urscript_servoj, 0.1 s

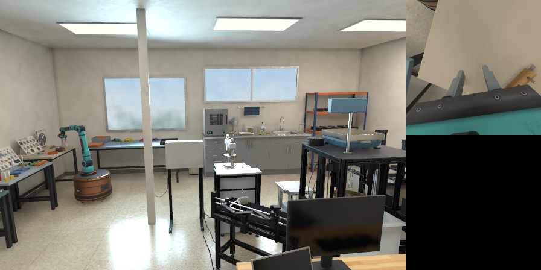R joints 50 5 94 0 81 12, 479 -490 112, 0 0 -100, 88 48 0, 42. Base. Camera -508 4426 897, -33 -93 -16, -94 33 -1
servoj([0.8659, 0.0791, 1.6485, 0.0047, 1.4098, 0.2035])
rq_move(158)
set_base([0.000, 0.000, 0.0000])

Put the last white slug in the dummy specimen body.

servoj([0.9470, 0.1655, 1.5602, -0.0022, 1.4083, 0.0055])
